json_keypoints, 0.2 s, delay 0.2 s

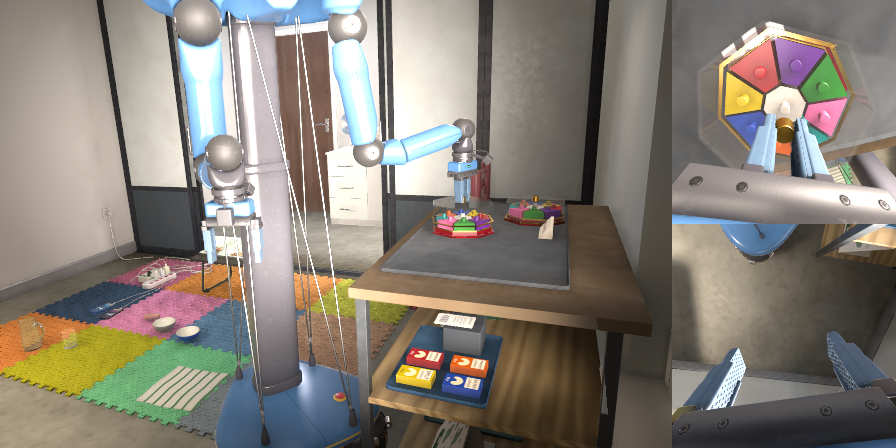R 405 -271 953, 0 0 -100, 60 80 0, 94. L 232 572 935, 0 0 -100, 12 -99 0, 21. Base. Camera 1386 -583 1268, -84 49 -25, 51 86 -5
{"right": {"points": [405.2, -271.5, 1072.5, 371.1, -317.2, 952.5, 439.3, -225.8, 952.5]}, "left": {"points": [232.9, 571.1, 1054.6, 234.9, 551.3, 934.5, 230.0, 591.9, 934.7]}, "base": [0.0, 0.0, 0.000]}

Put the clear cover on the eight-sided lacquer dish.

{"right": {"points": [405.2, -271.6, 1072.6, 371.1, -317.2, 952.6, 439.3, -225.9, 952.6]}, "left": {"points": [233.1, 570.8, 1029.6, 233.9, 561.6, 909.6, 231.6, 581.5, 909.7]}, "base": [0.1, -0.1, 0.000]}
